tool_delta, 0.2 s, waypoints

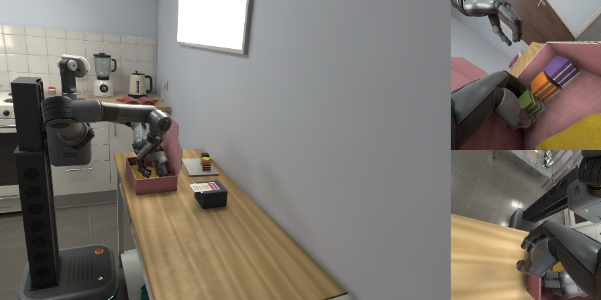R -252 533 1214, 37 93 7, -93 36 8, 26, tips 17 25 123, 25 68 124, 6 68 124, -15 69 121. L -241 643 1393, 30 93 -19, -37 30 88, 39, tips 16 -18 123, 26 -73 125, 6 -74 124, -13 -41 61. Base. Camera 1478, 3 32 95, 100 -9 0

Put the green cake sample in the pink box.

R500500500500500500499t500500500i500500500m500499500r500500500 L501500502500500500485t500497500i500502500m500500499r500500500 B500500500
